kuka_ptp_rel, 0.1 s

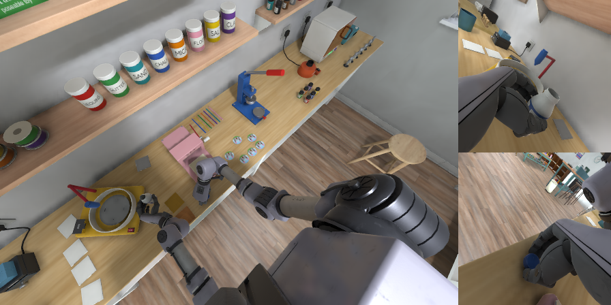R joints 11 -7 62 -155 91 59, 364 -21 815, 0 0 -100, -50 86 0, 28, tips 15 23 125, 22 66 126, 5 67 126, -12 43 56, -28 40 51. L joints -9 -8 93 104 22 -29, 526 193 921, 91 -28 -29, -29 -96 0, 37, tips 15 -19 125, 23 -71 125, 5 -70 125, -13 -67 121, -33 -70 109. Torso joints 682. Base. Camera 202 -39 1691, 28 -26 -92, -68 -73 0

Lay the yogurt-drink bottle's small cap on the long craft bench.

R: GRIP(28.2)
R: SET_index({index_x 0.0, index_y 1.3, index_z 0.1})
L: GRIP(21.7)
